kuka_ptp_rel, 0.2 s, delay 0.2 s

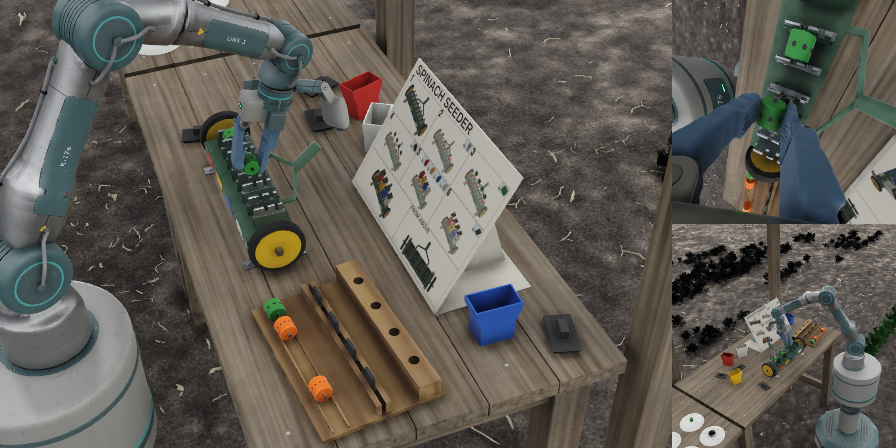R joints 1 27 95 7 74 108, 522 16 140, -28 12 -95, 88 -36 -31, 30. Torso joints 115. Base. Camera -284 -1196 1196, 48 59 -64, 75 -66 -5

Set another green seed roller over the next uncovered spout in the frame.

PTP_REL {A1 -0.02, A2 0.06, A3 0.26, A4 0.02, A5 -0.32, A6 -0.02}
GRIP(25.6)
